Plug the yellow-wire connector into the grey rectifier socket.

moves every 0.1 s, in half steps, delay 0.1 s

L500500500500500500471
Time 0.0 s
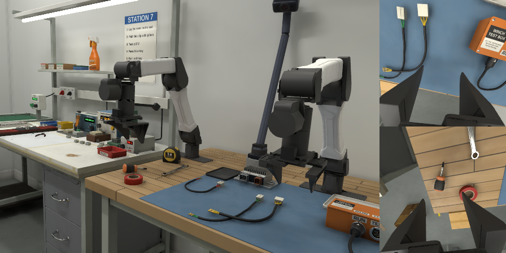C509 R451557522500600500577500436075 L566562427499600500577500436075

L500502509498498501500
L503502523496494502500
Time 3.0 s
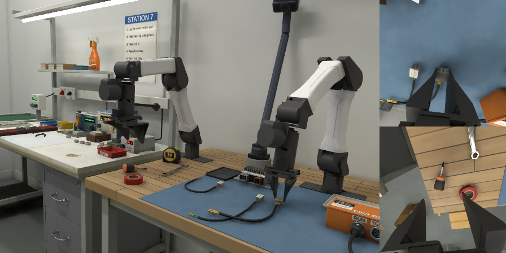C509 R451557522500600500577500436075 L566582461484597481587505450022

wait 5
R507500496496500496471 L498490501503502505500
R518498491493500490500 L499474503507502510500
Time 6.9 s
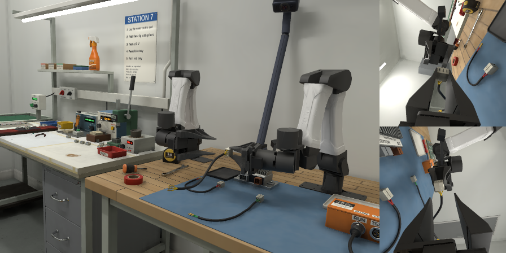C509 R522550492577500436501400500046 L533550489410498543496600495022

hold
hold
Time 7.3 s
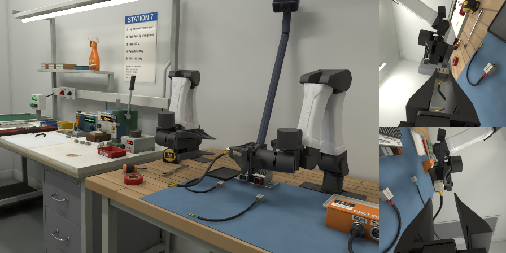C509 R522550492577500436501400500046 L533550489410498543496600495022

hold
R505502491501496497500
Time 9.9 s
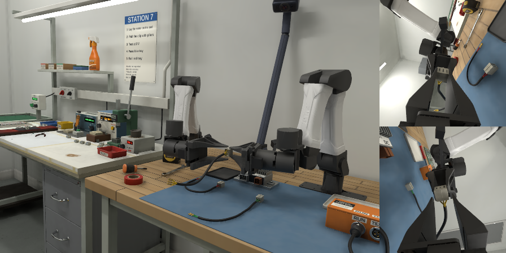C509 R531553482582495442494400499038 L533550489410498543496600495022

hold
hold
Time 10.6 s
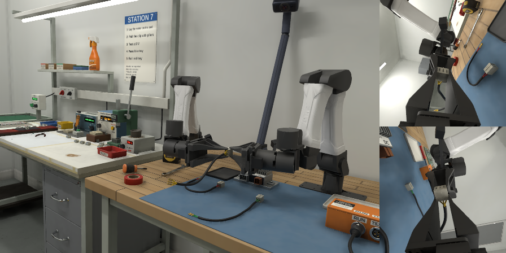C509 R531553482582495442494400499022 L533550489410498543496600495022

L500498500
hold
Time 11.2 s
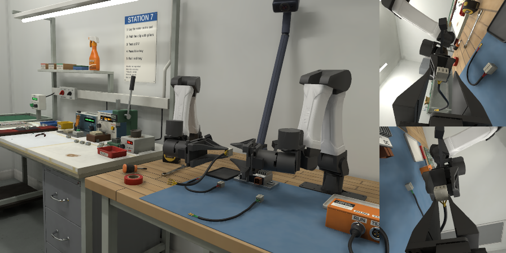C509 R531553482582495442494400499022 L534550488410498543495600494046

R502504499509500513500 L569498455489500487500
R504506500515500522500 L561500447481500480500
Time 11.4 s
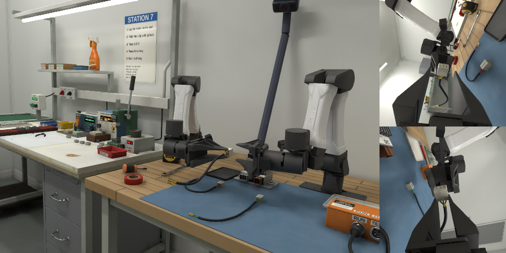C509 R531553481581497442495400498022 L540550485410499543496600494046

R507508501519500529500 L549496447476500474500
R508512503522500531500 L540492455475500472500
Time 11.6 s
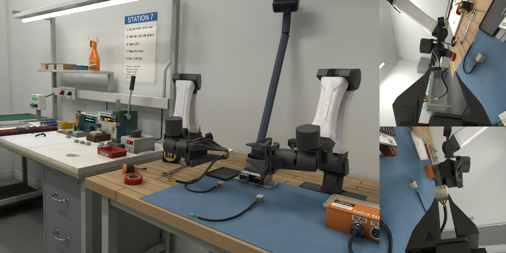C509 R531553481581505442501400493022 L546550480410507543503599488046

R509512505523500533500 L537486462474500470500
R509512505523500533500 L532486462474502470500
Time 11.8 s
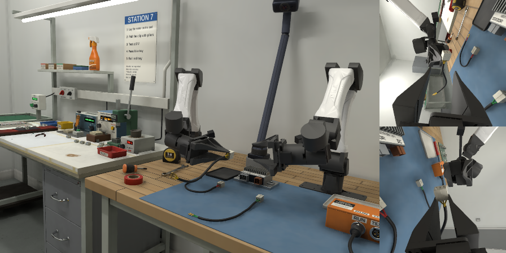C509 R532555482580517443511402486022 L549549475411519541512597481046

R507510505523500533500 L529484459474502470500
R507510505523500533500 L526486458474500470500
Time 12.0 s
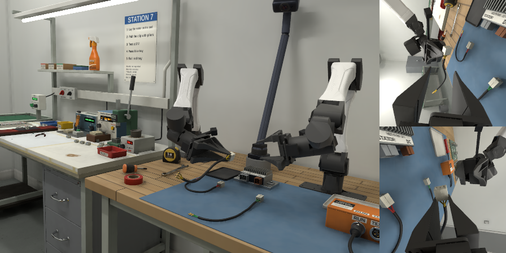C509 R533556482577531445522405478022 L553548472414532540522594473046

R507508505523500533500 L526488458474500470500
R506508504522500531500 L526488458475500472500
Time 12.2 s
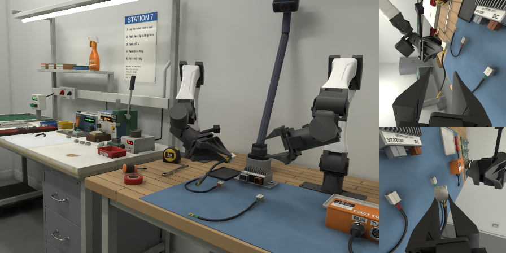C509 R533557483573543448532410470022 L555547468418543537531589465046

R504508504523500533500 L525488461478500473500
R505510506523500533500 L524490468482500478500
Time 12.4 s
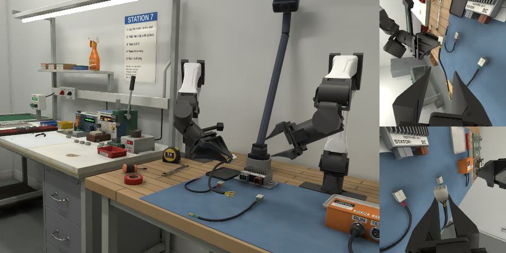C509 R534558483568555452541417463022 L558546464422554533539582458046

R507512505523500533500 L519494475487500482500
R507512505523500533500 L513496482489500487500
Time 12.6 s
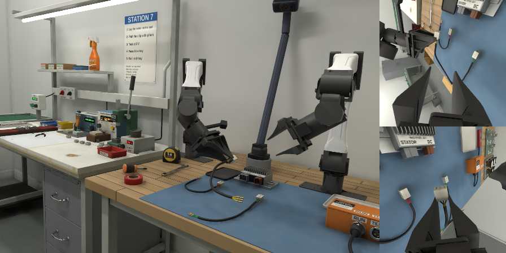C509 R534559484561566456550425457022 L560545460427561529545576453046

R505512506523500533500 L508498489
R505512506523500533500 L504498496496500497500
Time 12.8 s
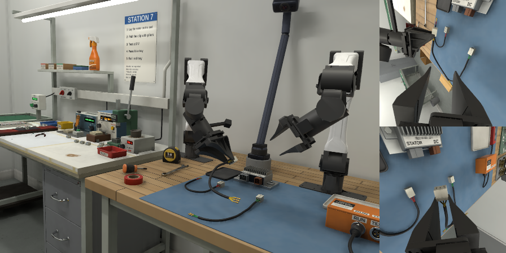C509 R535560484554575462558434452022 L561544459430566527548572451046

R505514506523500533500
R504516507523500533500
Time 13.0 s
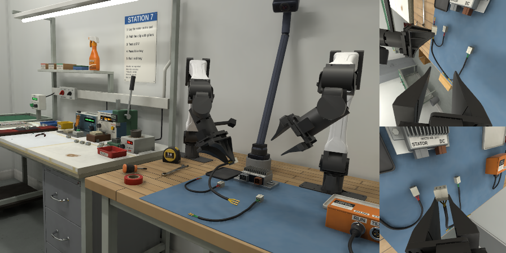C509 R536561485545583468564445447022 L562544458430567526549571450046

R504518507525500532500
R505520506525500532500
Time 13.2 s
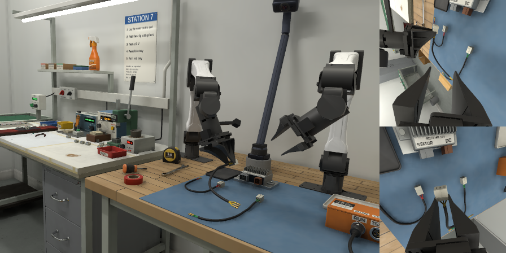C509 R536563486535590474570456443022 L562544458430567526549571450046

R506524508525500532500
R507530510522500531500
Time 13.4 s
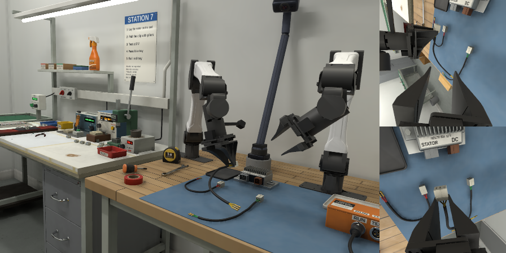C509 R537565486525595482574469440022 L562544458430567526549571450046

R507534510521500530500
R508534507519500524500
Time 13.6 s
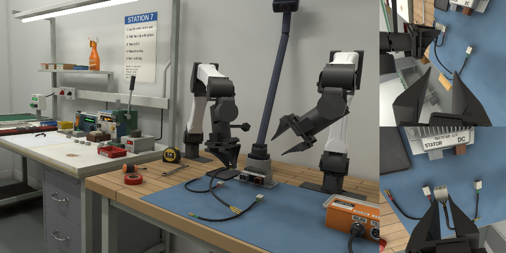C509 R537567487515598489577482439022 L562544458430567526549571450046

R505528506513500518500
R504520504511500513500
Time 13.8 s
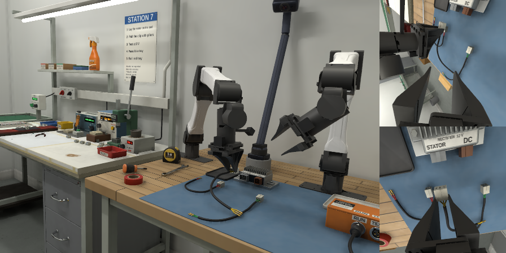C509 R538571488506600495578492438022 L562544458430567526549571450046

R502512504506500508500
hold
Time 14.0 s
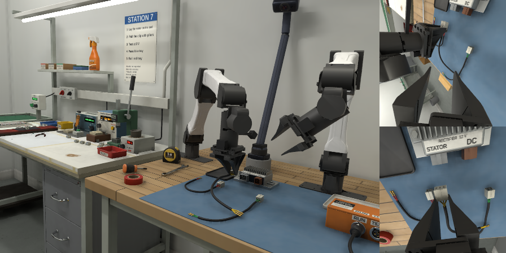C509 R538573489502600499578498438022 L562544458430567526549571450046

hold
R506508504502502499500
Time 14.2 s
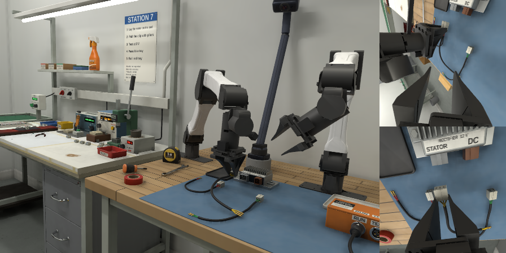C509 R538573489500600500578500438022 L562544458430567526549571450046

R512516507501504497500
R518524513500504496500
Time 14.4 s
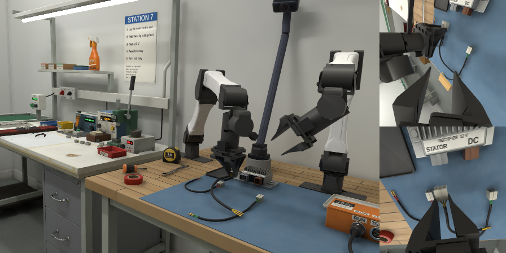C509 R539574489501600500578500438022 L562544458430567526549571450046

R522526518502504495500
R522522518502504495500
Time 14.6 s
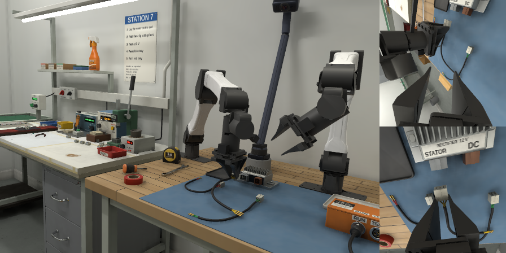C509 R540576490502600500577499436022 L562544458430567526549571450046

R520516517500502496500
R514508515
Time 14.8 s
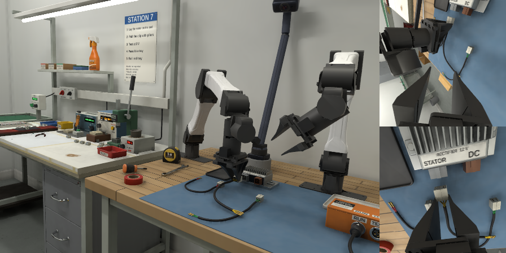C509 R542578492503600501576498436022 L562544458430567526549571450046

R510502511
hold
